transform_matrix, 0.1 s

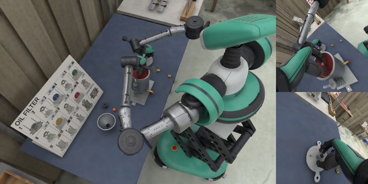R 549 -2 813, -1 1 -100, 5 -100 -1, 33, tips 15 23 124, 24 70 125, 6 71 126, -10 40 66, -22 39 60. L 409 184 959, 3 2 -100, -40 92 1, 18, tips 15 -30 124, 24 -63 125, 7 -63 125, -10 -43 56, -22 -42 51. Base. Camera -40 643 1810, 37 -37 -85, -71 -71 -1
right matrix: 0.999 0.050 -0.013 0.549 0.051 -0.999 0.011 -0.002 -0.013 -0.012 -1.000 0.813; gripper: 0.033; thumb: 0.015 0.023 0.124; index: 0.024 0.070 0.125; middle: 0.006 0.071 0.126; ring: -0.010 0.040 0.066; little: -0.022 0.039 0.060
left matrix: -0.918 -0.396 0.029 0.409 -0.396 0.918 0.021 0.184 -0.035 0.008 -0.999 0.959; gripper: 0.018; thumb: 0.015 -0.030 0.124; index: 0.024 -0.063 0.125; middle: 0.007 -0.063 0.125; ring: -0.010 -0.043 0.056; little: -0.022 -0.042 0.051
base: 0.000 0.000 0.000

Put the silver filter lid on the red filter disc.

right matrix: 0.999 0.050 -0.013 0.549 0.051 -0.999 0.011 -0.002 -0.012 -0.012 -1.000 0.813; gripper: 0.032; index: 0.024 0.070 0.126; little: -0.021 0.039 0.060
left matrix: -0.917 -0.397 0.030 0.409 -0.396 0.918 0.021 0.184 -0.036 0.008 -0.999 0.959; gripper: 0.002; thumb: 0.017 -0.045 0.120; index: 0.023 -0.057 0.123; middle: 0.006 -0.055 0.122; little: -0.021 -0.041 0.051
